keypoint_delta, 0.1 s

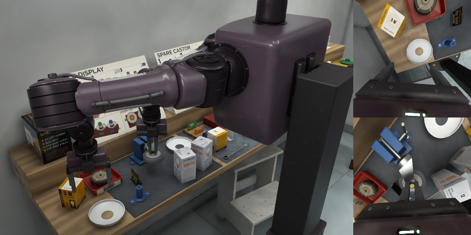R -97 697 1052, 0 100 0, 100 0 4, 12. L -269 658 795, 0 100 0, 96 0 28, 96. Base. Camera 810, 0 47 88, 100 1 0

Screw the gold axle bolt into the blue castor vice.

R501500498515500511487500491 L500500500 B500500500
